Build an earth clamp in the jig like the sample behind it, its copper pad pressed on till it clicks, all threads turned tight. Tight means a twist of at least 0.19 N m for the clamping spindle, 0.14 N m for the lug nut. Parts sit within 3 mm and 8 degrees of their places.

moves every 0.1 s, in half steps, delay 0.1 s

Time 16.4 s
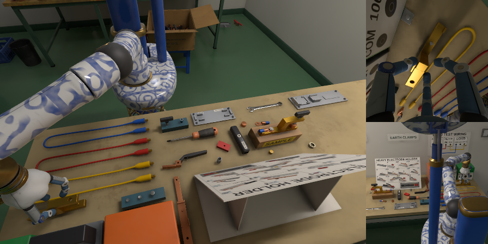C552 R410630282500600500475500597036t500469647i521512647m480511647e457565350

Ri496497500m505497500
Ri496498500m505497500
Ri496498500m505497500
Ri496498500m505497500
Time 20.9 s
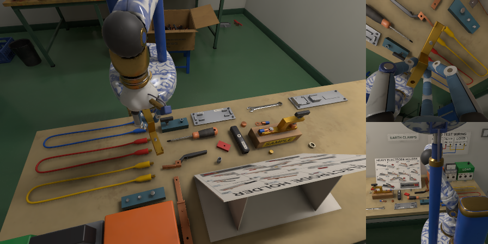C552 R477599329498600502409499458011t500471646i506503646m496504645e486523406

R596498569503410500500
R596500569503412500500
R596504566504418501500
R596508566503426502500
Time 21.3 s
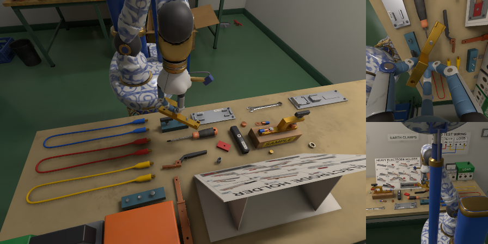C552 R497600344496600501454499411011t500471646i506503646m496504645e481518419

R596512566502432501500e506500528
R594518568501440498500e514506527
R593522566501448498500
R582530558500460500500
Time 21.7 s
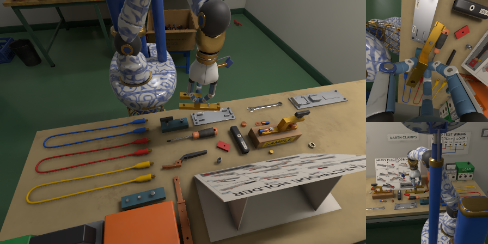C552 R518604358494600500501500400011t500471646i506503646m496504645e482518425

R569540548502472501500
R548552533503486500500
R526558518501496498500
R508548506
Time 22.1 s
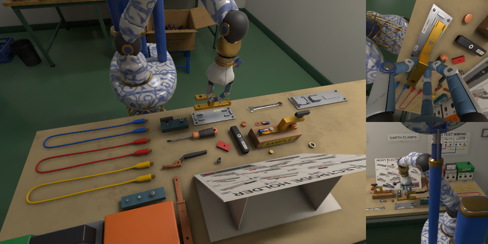C552 R531614367494600499519500402011t500471646i506503646m496504645e488522428

R502532501
R498514499
R497502500
hold
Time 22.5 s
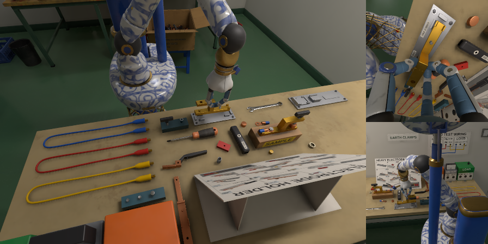C552 R532621367494600499518500402011t500471646i506503646m496504645e492524428

hold
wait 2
R508504499502502504500
R517512501504506508500
R513516503
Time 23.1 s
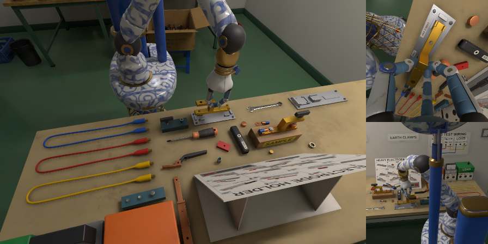C552 R532621367493600499518500402011t500471646i506503646m496504645e493525428

R503512502
R499508502
R501506498
R504504501
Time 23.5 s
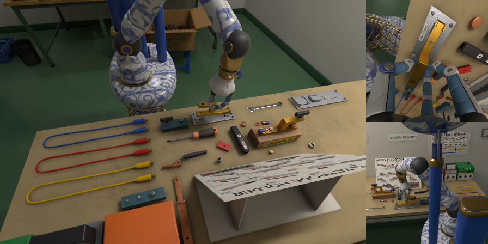C552 R534625368491600500516502401011t500471646i506503646m496504645e496527427

R504500501e510508503
R502502501501500498500
R499504502502500494500
R496506499503500493500
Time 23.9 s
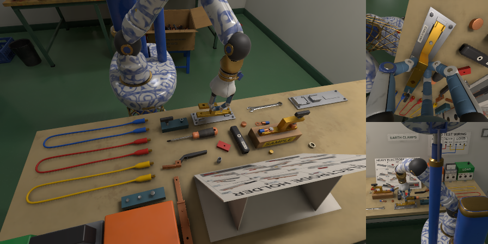C552 R534627368491600501516502401011t500471646i506503646m496504645e498529427

R496508499503500493500
R497508500502500494500
R497504500501500496500
hold
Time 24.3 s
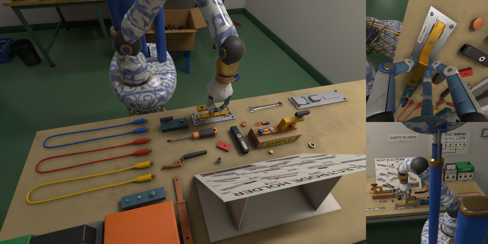C552 R533629367496600502516503401011t500471646i506503646m496504645e496527426

R502500501
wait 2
R502504501t500518492i479488483m522486482
Rt500506500i494497496m506495496
Rt500478506i528516507m470516508
Rt500461504i551529505m441533504
Rt500458501i554531503m445531503
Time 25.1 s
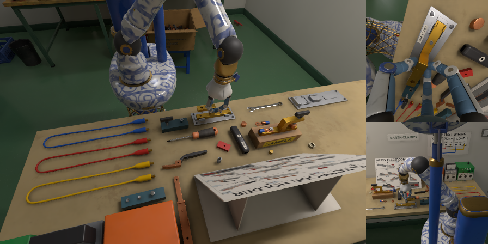C552 R533629367497600502516503401018t500468648i509505647m493505647e496527426

Rt500468496m462522497
Rt500483496i525515493m478512493
Rt500490497i514508495
Rt500497499m492504497
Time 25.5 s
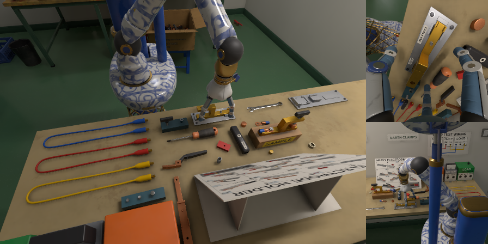C552 R533629367497600502516503401132t500423648i562536650m437537650e496527426

Rt500503500i501500499m499501499
R500488500t500517500i494496500m506497500
R502472501t500515499i490494500m510494500
R517454501500492500500i490495500m509495500
